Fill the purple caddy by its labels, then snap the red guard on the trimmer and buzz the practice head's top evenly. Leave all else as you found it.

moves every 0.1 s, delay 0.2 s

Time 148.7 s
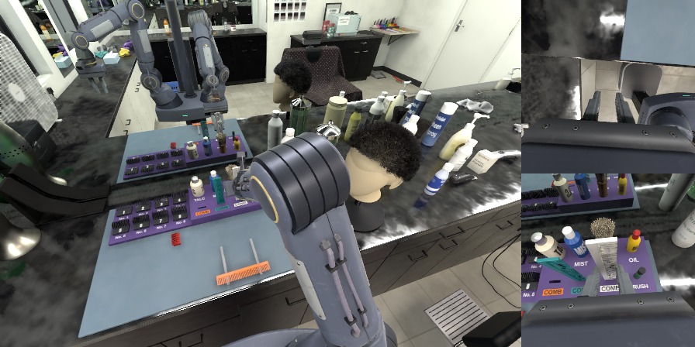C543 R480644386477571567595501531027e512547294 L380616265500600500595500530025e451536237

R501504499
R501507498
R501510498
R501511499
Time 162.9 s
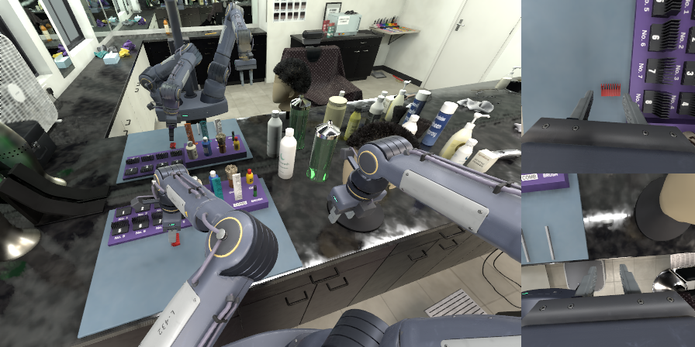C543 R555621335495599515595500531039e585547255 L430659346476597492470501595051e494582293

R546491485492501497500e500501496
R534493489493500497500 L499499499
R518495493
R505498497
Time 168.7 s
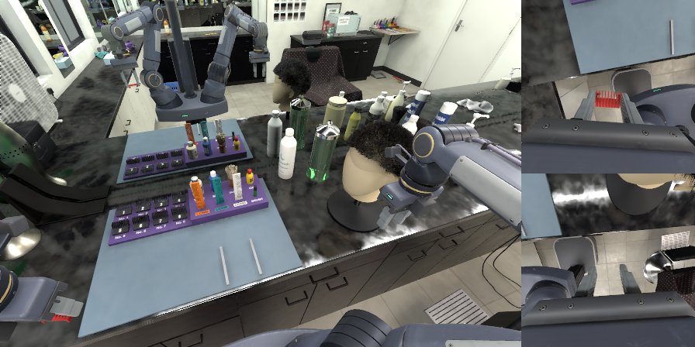C543 R580616328499600500595501530039e586549251 L415611278499599517600500504043e477542220

B500499500
B499494500
B497486500
B496477500
B495469501
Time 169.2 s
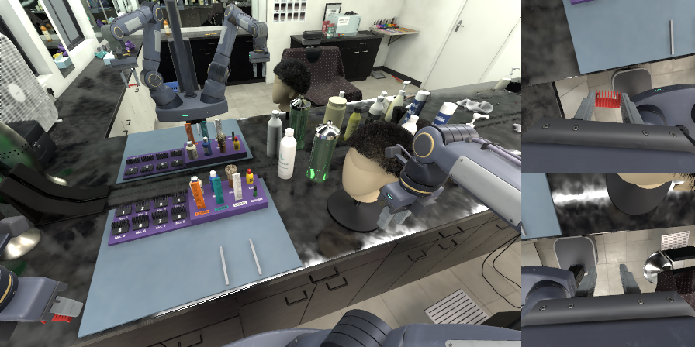C543 R580616328500600500595500530039e587549251 L416611278499599517600500504043e477542219

B493461501
B492454501
B491448501
B490444501
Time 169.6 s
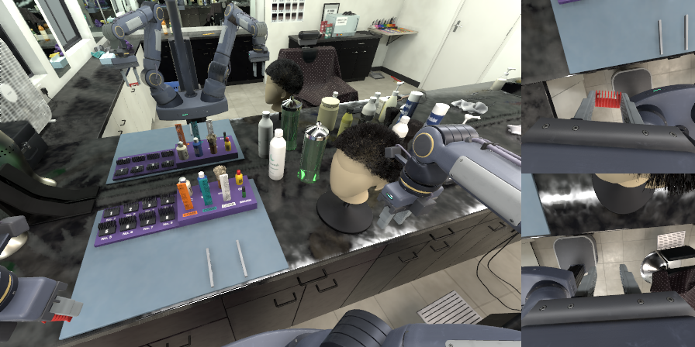C543 R580616328500600500595500530039e587549250 L416611278499599517600500504043e477542219

B489439501
B489435501
B489434501
B488432501
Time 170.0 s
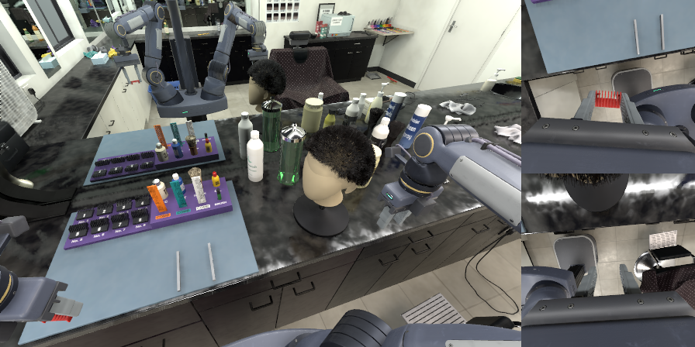C543 R580616328500600500595500530039e587549251 L416611278499599517600500504043e477542220

B488431501
B488432501
B489435501
B489438501
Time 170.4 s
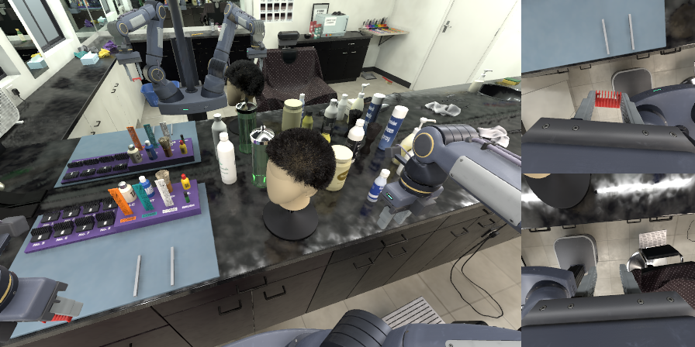C543 R580616328499600500595500530039e586549251 L416611278499599517600500504043e476542219

B490442501
B491446501
B492452501
B492458501
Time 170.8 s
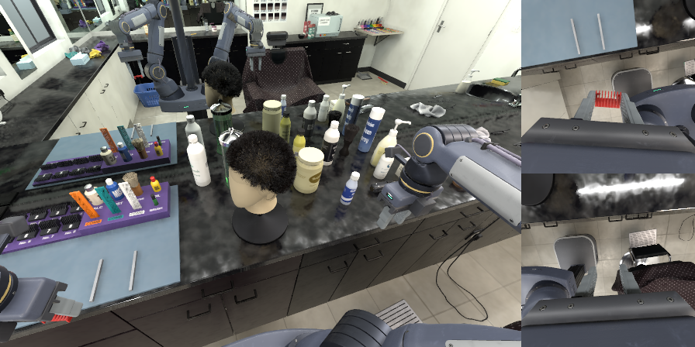C543 R580616328499600500595501530039e586549251 L415611278499599517600500504043e476542219

B493464500
B495473500
B497481500
B498489500
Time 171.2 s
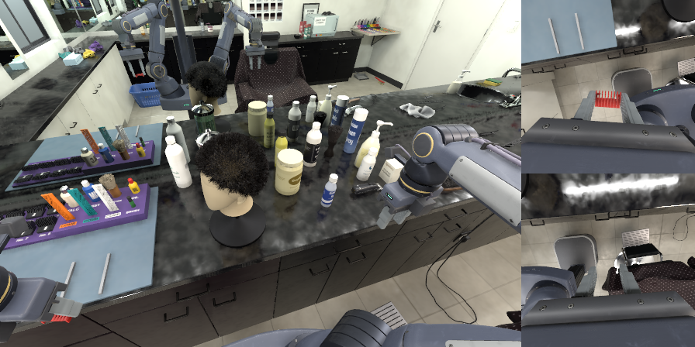C543 R579616328499600500595501530039e586549250 L415611278499599517600500504043e476542219

hold
hold
hold
hold
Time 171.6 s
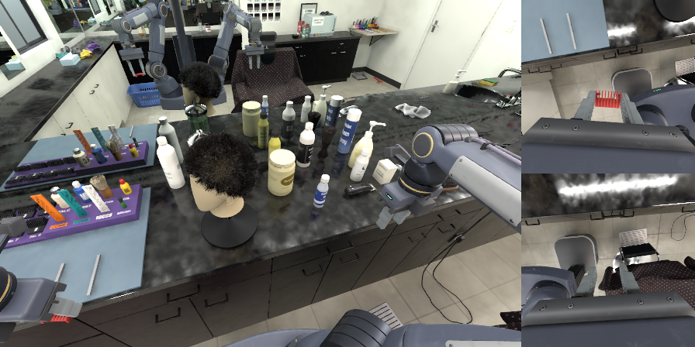C543 R579616328499600500595501530039e586549250 L415611278499599517600500504043e475542219

hold
hold
hold
R501505511498493499500
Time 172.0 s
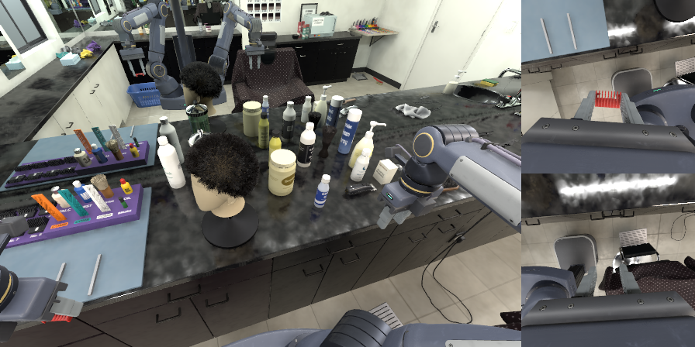C543 R580616328499600500595501530039e586549251 L415611278499599517600500504043e476542219

R503512525496484498517
R504517538495478497500
R505520546494475496500
R507521551495472495500
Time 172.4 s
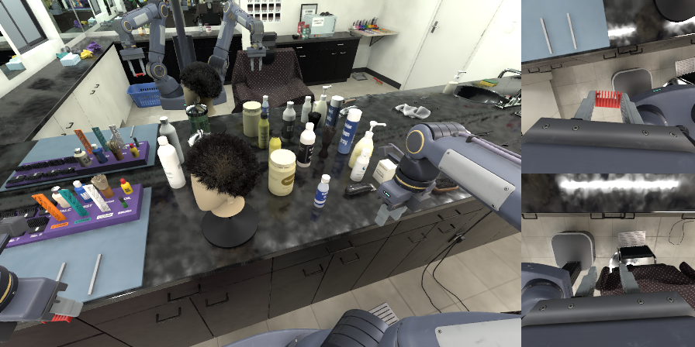C543 R580619334501600497591501541039e582545259 L415611278499598517600500504043e476542220

R508522554495471495500
R509524555495471494500
R509525555496471493500
R509524553498471493500
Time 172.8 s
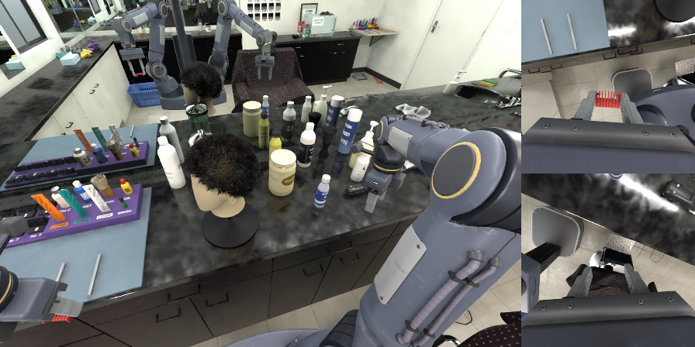C543 R584628355510599490568501574056e558541290 L416611278499598517600500504043e477542219

R509524553498471493500
R510526553499470492500
R510528554500469492500
R510528550501470492500
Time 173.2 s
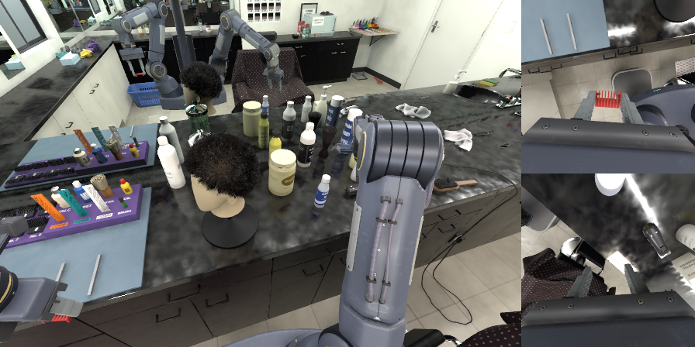C543 R587639379524597492530501595056e550553315 L415611278499599517600500504043e477542219

R511527543502472492500
R510526531502476493500
R508522519502483496500
R504512508502491498500
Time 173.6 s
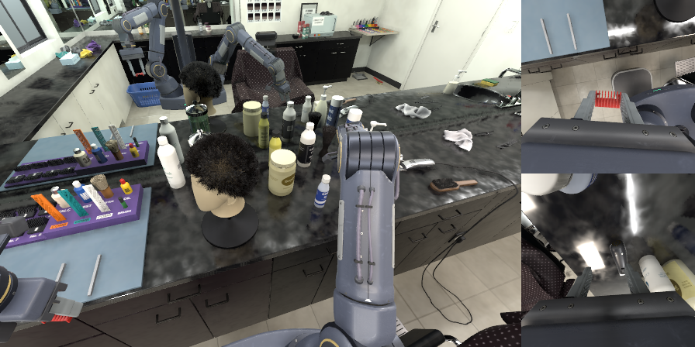C543 R592652401537593505485500599056e549566328 L416611278499599517600500504043e477542219

R502503501501497499500
R500499499
hold
R500500499
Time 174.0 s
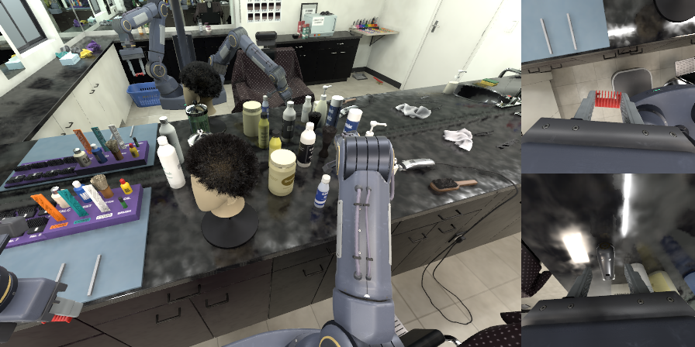C543 R594658406539591513469500595056e550570331 L416611278499599517600500504043e477542219

R502507499
R505516499
R507520499500501499500
R508521500
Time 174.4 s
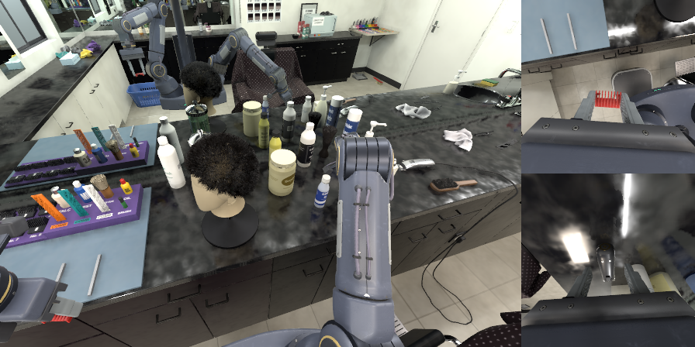C543 R595661406539591513469500595056e551571332 L416611278499599517600500504043e477542219

R507518501
R505514500
R502507500
hold
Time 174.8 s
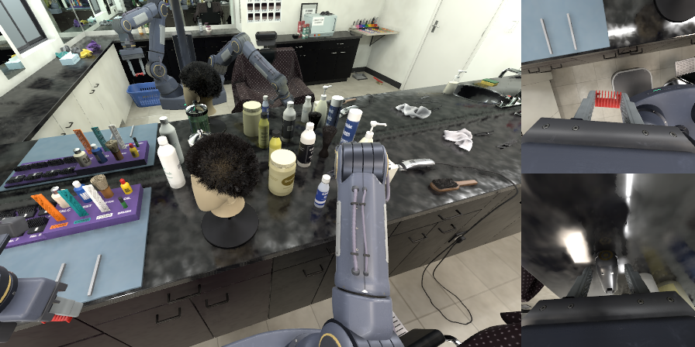C543 R598670407540591512470500595056e552576335 L416611278499599517600500504043e477542219

hold
R500498498501500500460
R500498498500500500460
R500499499500500500460
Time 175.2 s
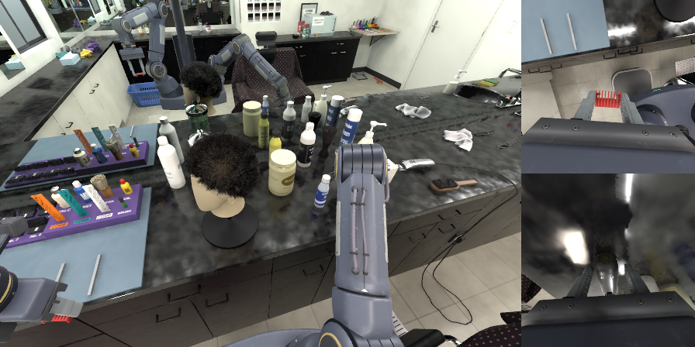C543 R599671407540591513470500595056e553578336 L416611278499599517600500504043e477542219

R499499499500500500460
R499499499500500500461
hold
hold
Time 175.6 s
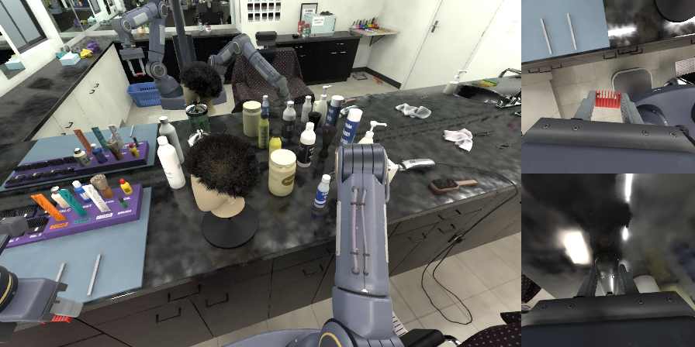C543 R599671407540591513470500595035e553577336 L416611278499599517600500504043e477542219

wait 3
R500486497500501500500e497494497
R501474493500505500500e496487492
R503474476501519500500e492485491
R504482457500535500500e488487492
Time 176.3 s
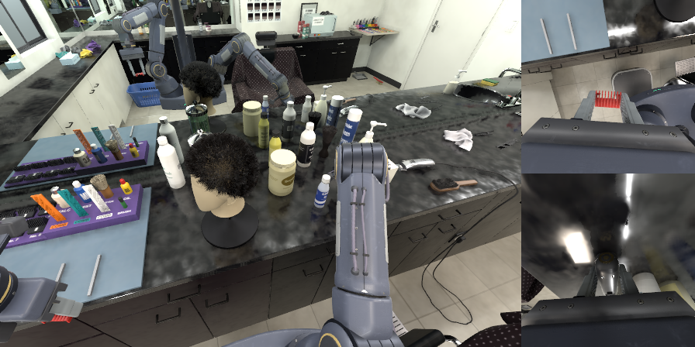C543 R599668406540591512472500596035e552576335 L416611278499599517600500504043e476542219

R502487451500543500500e488491495
R497491454500545500500e490496499
R493494457499546500500e493500501
R490495461499546500500e496502502
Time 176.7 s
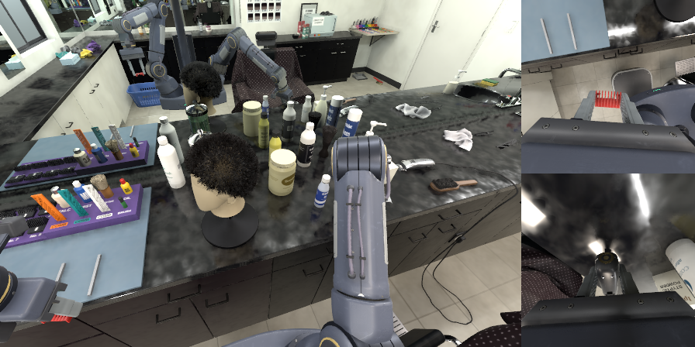C543 R600661389540591491524499597035e548570332 L416610278499599517600500504043e477542219

R488496465499547500500e499504503
R486497469499546500500e502504503
R485498473500546500500e504503502
R483499477500547501500e506503501
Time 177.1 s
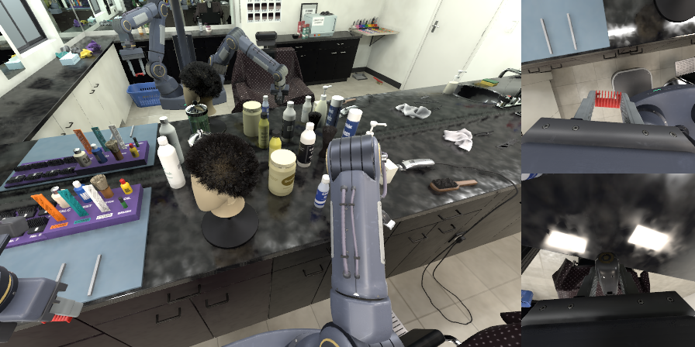C543 R596659374524591467580500559035e546570332 L416611278499599517600500504043e477542219

R481500482499547501500
R480501486499546500500
R480502491499546500500
R479503496500546501500
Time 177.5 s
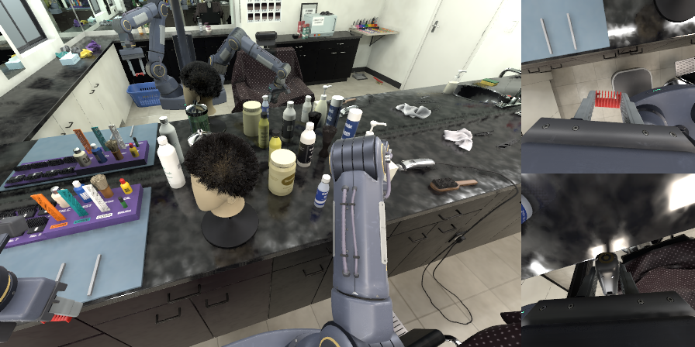C543 R588659365497591459600501493035e548571332 L416610278499599517600500504043e477542219

R479504503500546501500e501499500
R479505510500546500500
R479508519499543500500
R481511524499539501500
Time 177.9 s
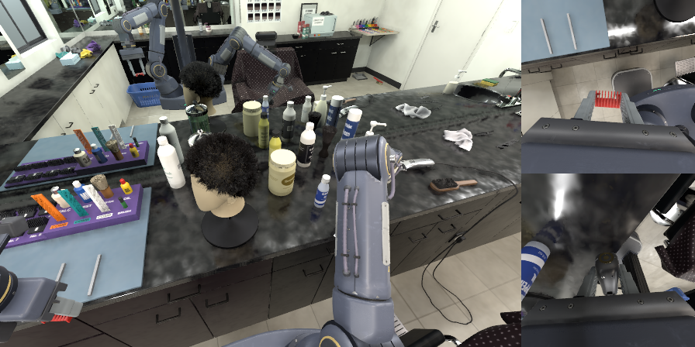C543 R579662365470591471571501430035e550570332 L415611278499599517600500504043e476542219

R489514518500524501500
R495516509500511500500
R499512503
R500506500
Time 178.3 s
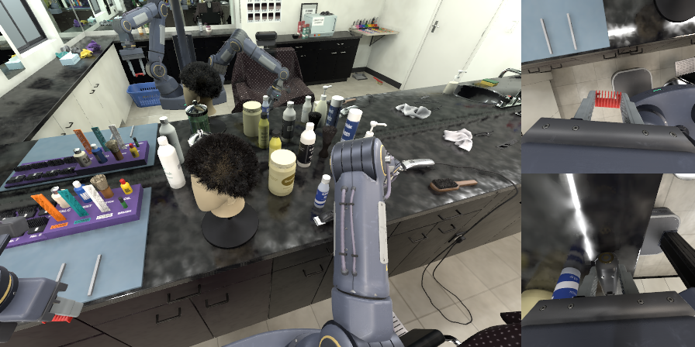C543 R573668373459590487532500405035e550573333 L416611278499599517600500504043e476542219

R500502499501500500500
R499502498501500500512
R499500499500500500500
R499499499
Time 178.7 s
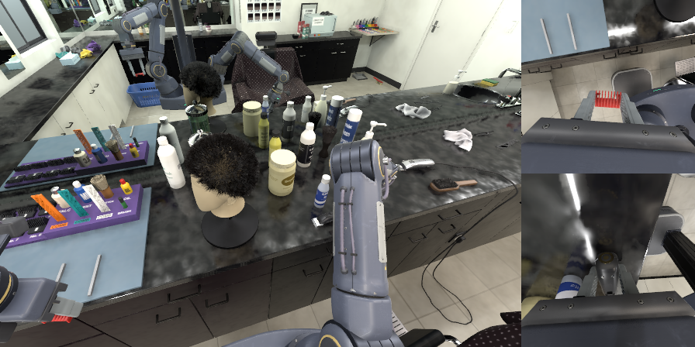C543 R573671374459591488530501405035e550575335 L416611278499599517600500504043e477542219

hold
hold
hold
hold
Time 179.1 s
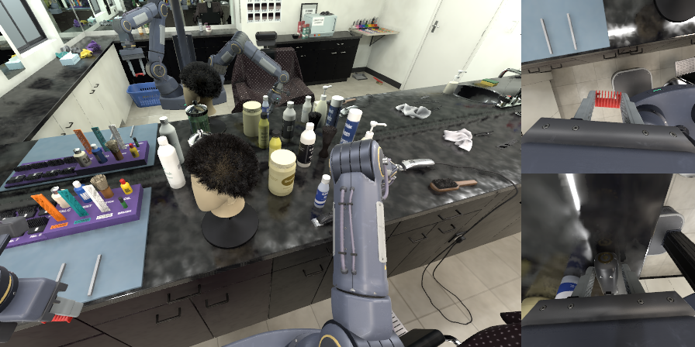C543 R573671374459591488530501405047e550575335 L416611278499599517600500504043e477542219

hold
R499498498497500512500
R498497498493500525500e536533512
R499498499490500532500
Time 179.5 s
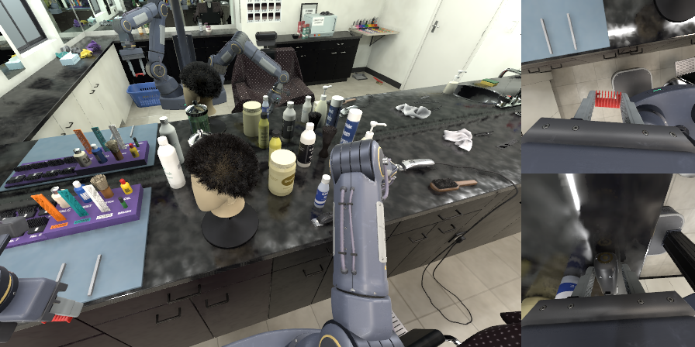C543 R573671374457590487530501405047e550575335 L416611278499599517600500504043e477542219

R497498499489500534500
R498497498491500531500e551548499
R498496497493500525460e546539493
R499496497496500514460
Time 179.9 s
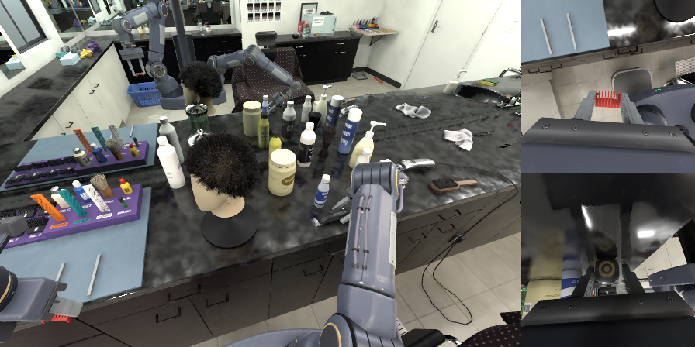C543 R572671374423558475530500405047e568593340 L415611278499599517600500504043e476542219

R499498498499500505460
hold
R500500499500500500463
hold
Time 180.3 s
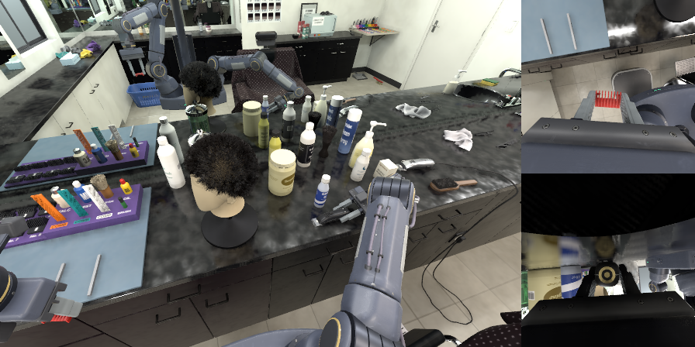C543 R571670373414542473530500405035e580603338 L415611278499599517600500504043e476542219

hold
hold
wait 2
R498484495e503481493 L499500499500500500490
R495467490501501499500e505460486
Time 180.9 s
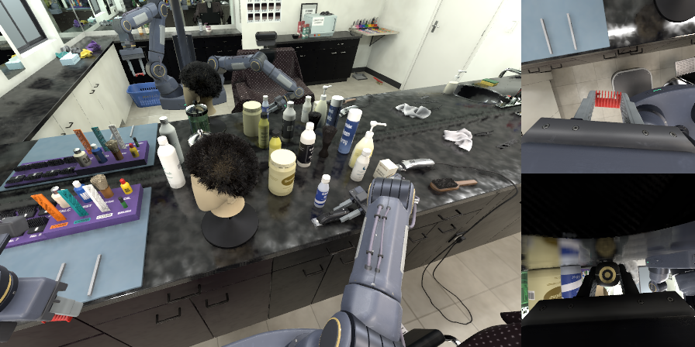C543 R572670374413542472530500405035e580604338 L415611278499599517600500504043e476542219

R486455483502501496500e496439479 L499499497
R475452477504501492500
R466456473509499492500
R460462470516495494500
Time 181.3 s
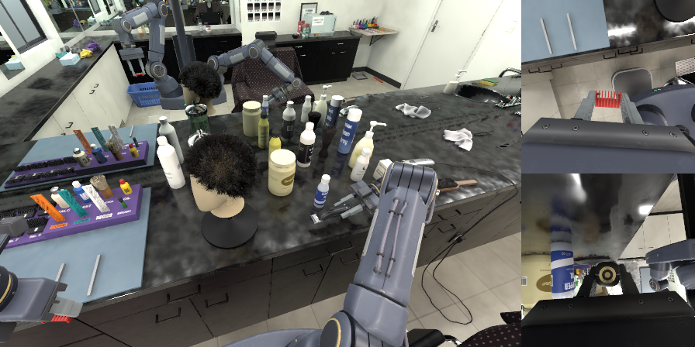C543 R567656368415547475529501404035e580588332 L415611277499599517600501504043e476542219

R456468468529485499500
R455473469540476504500
R455476471545472508500
R456478472546471510500 L501501501500499500500
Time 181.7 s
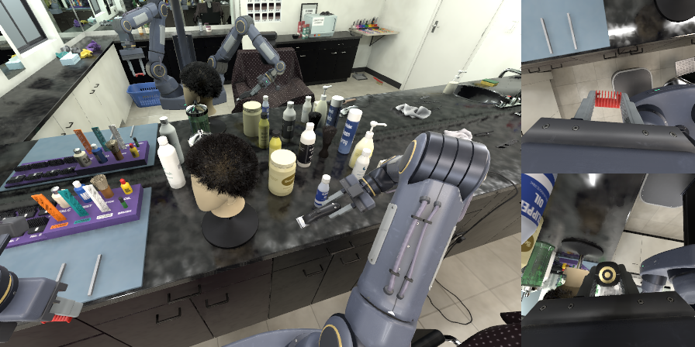C543 R550641356421558481543531415035e571559315 L416611278499599517600500504042e477542219

R457480473546471512500 L507505508498491500500
R457482475546471513500 L514511517495482499500e504499515
R459483477546473514500 L521517527493473498500e498497522
R457482476548474516500 L527521535491466497500e497496533
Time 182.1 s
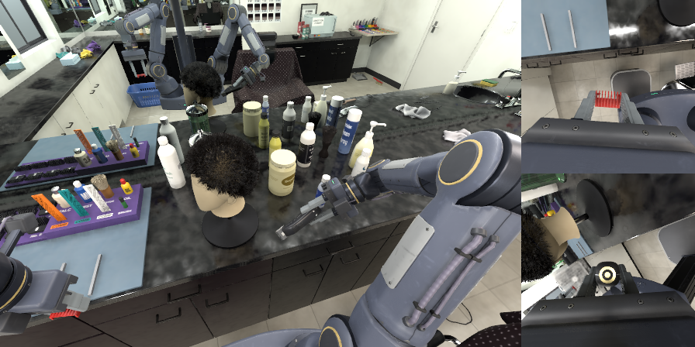C543 R531632344418556487558579478035e571547296 L418612281497599514599501514042e478542222

R459483477547476517500 L530522537491462495500e505501548
R459482478548478518500 L532523538491460493500e514509559
R459481479550481519500 L534523539492459491500e518516561
R460481480549484519500 L535520538494459490500e516519554
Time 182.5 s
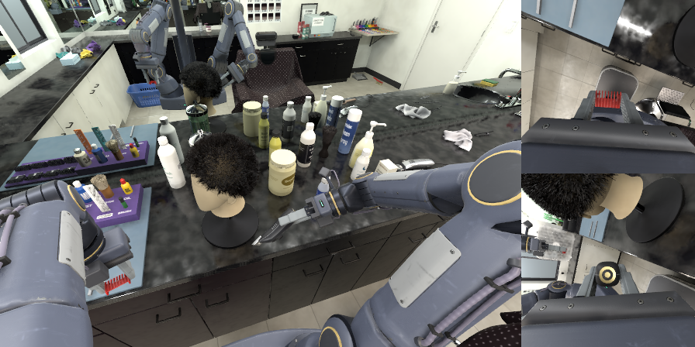C543 R513625333410543490531577556035e571543286 L430622296500600499579501561042e478541236

R462481481545488518500 L535516535496460489500e514520543
R465480483542490517500 L537513534497460488500
R472483487534494514500 L536505527499464489500
R478486490526497511500 L534497519500470491500
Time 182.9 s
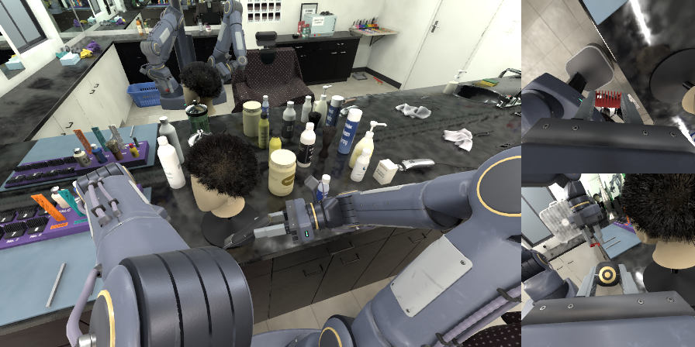C543 R496617325403523493499524597035e571543283 L445630312517598494530501595042e486550260

R489491494514499507500 L528491510500482494500
R497496498 L520489503
L511492500
hold
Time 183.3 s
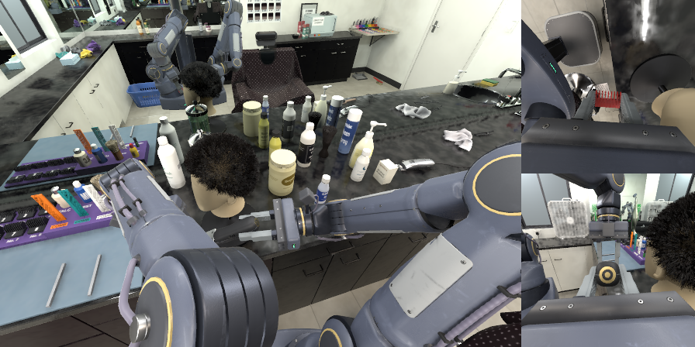C543 R488613321401511494493492599035e570543285 L458629320529596501494501600042e491554262

hold
hold
hold
L502496498502500500500e505502496
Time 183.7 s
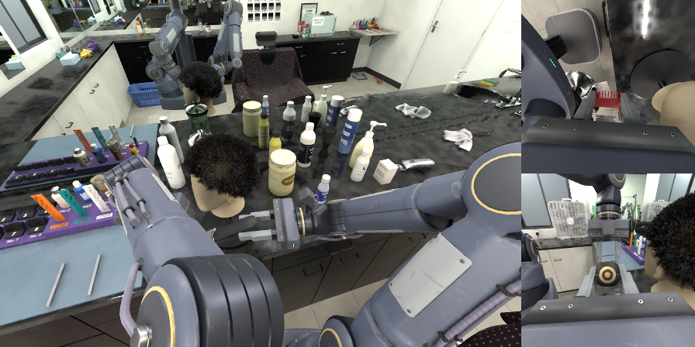C543 R488613322401511494493492599035e570543285 L460628320529596501494501600042e492554261

L505492498502500501500e507502492
L504494498501500501500
hold
hold
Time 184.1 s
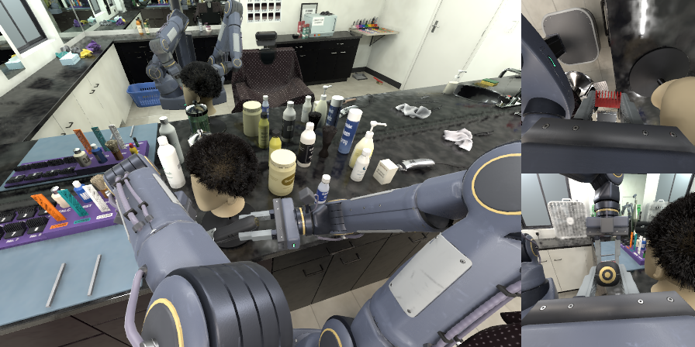C543 R488613322401511494493492599035e570543285 L462626320528596503494499600042e493554259

L499499498
hold
L500499498
L500499499500500499500
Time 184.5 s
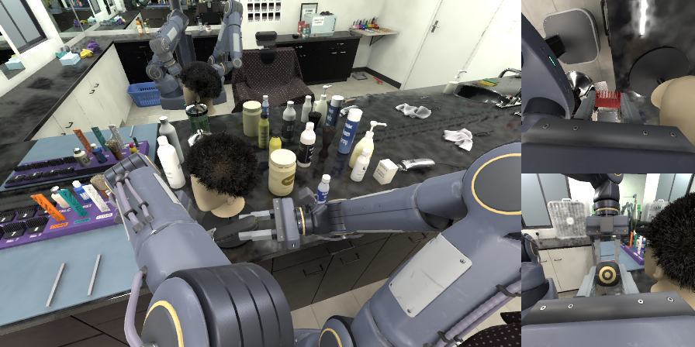C543 R488613322401511494493492599035e570543285 L462625320528596503494499600042e493554259

L501499499
L502498499
L502498499
L502498499
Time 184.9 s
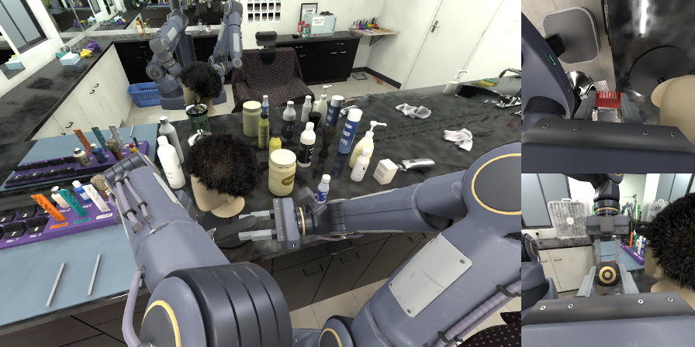C543 R488613322401511494493492599035e570543285 L462625320529596503494499600042e493554259

L503497499
L504497498
L504497498
L504498499
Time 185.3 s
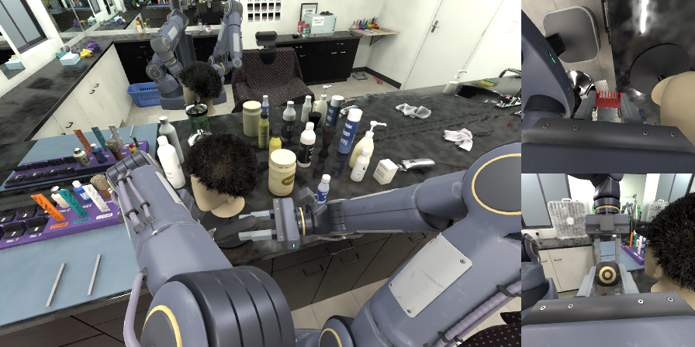C543 R488613322401511494493492599035e570543285 L464624320529596503494499600042e493554258

L503498499
hold
hold
hold
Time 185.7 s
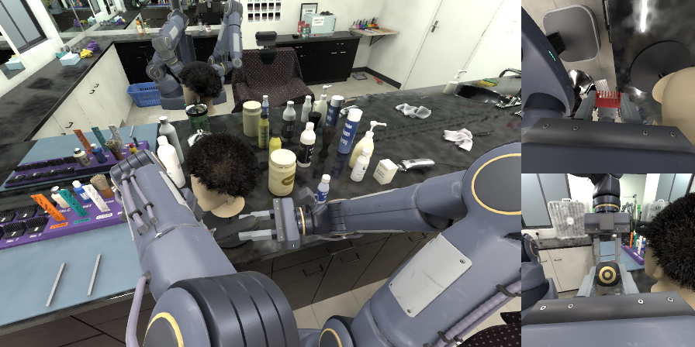C543 R488613322401511494493492599035e570543285 L465624320529596503494499600042e494554257

L502498499
L505497499
L506496499
L506495499
L507495499
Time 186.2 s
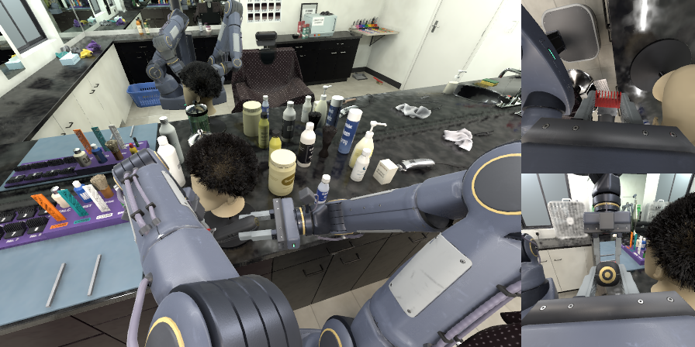C543 R488613322401511494493492599035e570543285 L467623320529596503494499600042e495554256

L510494499
L512492499
L513492498500501497500
L514492498
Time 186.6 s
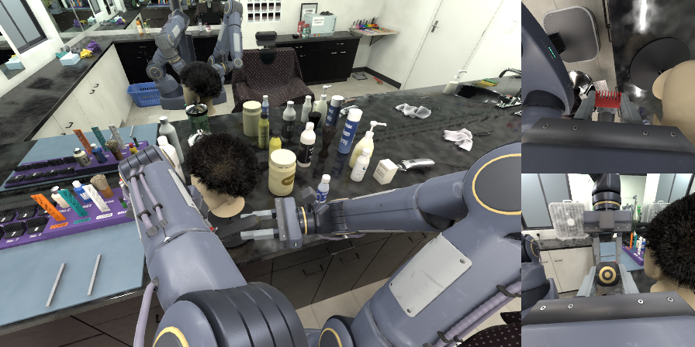C543 R490612322401510494493493599035e570543285 L468622321526596503494499600042e496554255

L515492498
L514492499
L512494498
L506498498
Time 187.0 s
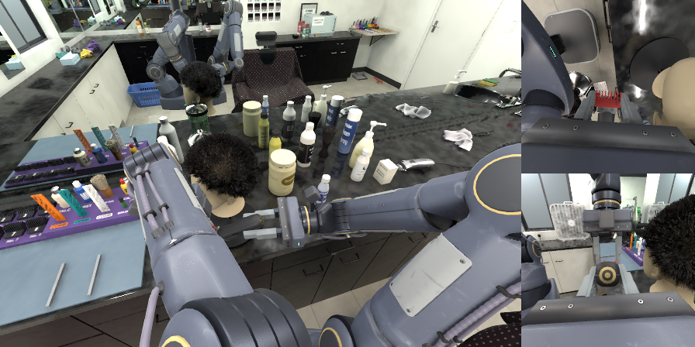C543 R491612322401509493493493599035e571543285 L470621321524597503493499600042e497555253

L501501498e496498504
L497502498
L495503497
L494503497
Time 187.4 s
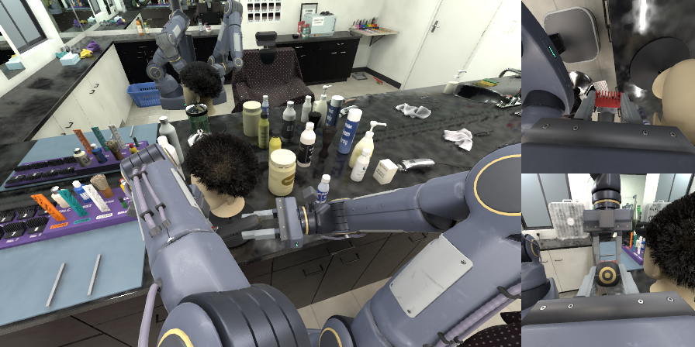C543 R490612322401511494493493599035e570543285 L468622321526596503494499600042e496555254

L494503497
hold
hold
hold
